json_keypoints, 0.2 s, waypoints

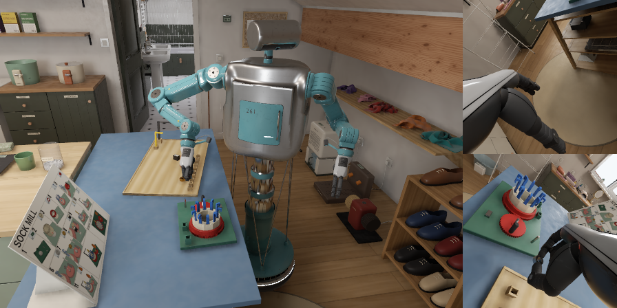R 375 -239 96, -1 1 -100, 98 18 -1, 5, tips 18 32 106, 19 60 108, 6 45 63. L 192 365 90, -14 -3 -99, -99 -5 14, 96, tips 15 12 123, 21 -106 124, 4 -106 125. Base. Camera 1375 311 794, -84 -30 -45, -34 94 1
{"right": {"points": [375.9, -239.8, 216.4, 362.7, -241.0, 96.5, 387.4, -236.5, 96.4], "thumb": [18.0, 32.4, 106.2], "index": [18.6, 60.2, 108.0], "middle": [6.4, 44.6, 62.5]}, "left": {"points": [208.8, 369.0, 208.4, 134.3, 362.4, 98.1, 248.9, 367.8, 81.3], "thumb": [15.1, 12.0, 123.1], "index": [21.2, -105.6, 124.2], "middle": [4.1, -106.2, 125.3]}, "base": [0.0, 0.0, 0.000]}

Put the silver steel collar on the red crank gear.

{"right": {"points": [413.3, -193.7, 209.3, 403.2, -194.0, 89.3, 423.2, -193.5, 89.3], "thumb": [17.9, 34.2, 105.0], "index": [19.2, 55.7, 106.0], "middle": [6.4, 44.6, 62.4]}, "left": {"points": [208.7, 369.2, 208.3, 134.2, 362.5, 97.9, 248.9, 367.8, 81.2]}}
